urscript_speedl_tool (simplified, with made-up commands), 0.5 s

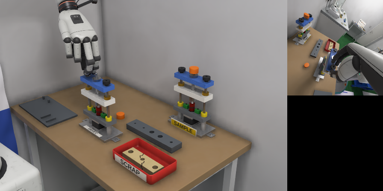R -199 426 1146, -1 100 0, 50 1 -86, 27, tips 21 42 176, 33 90 178, 9 91 177, -14 59 90, -30 56 83. Base. Camera 651, 0 42 91, 100 1 0

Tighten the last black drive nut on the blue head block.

speedl(in_tool([-0.007, 0.002, 0.009, 0.00, 0.00, -1.98]), a=5)
rq_move(203)
set_thumb([0.000, 0.001, 0.002])
set_index([0.000, 0.000, 0.000])
set_middle([0.000, 0.000, 0.000])
set_ring([0.000, -0.004, 0.005])
set_little([-0.001, 0.000, 0.002])
set_base([0.000, 0.000, 0.000])
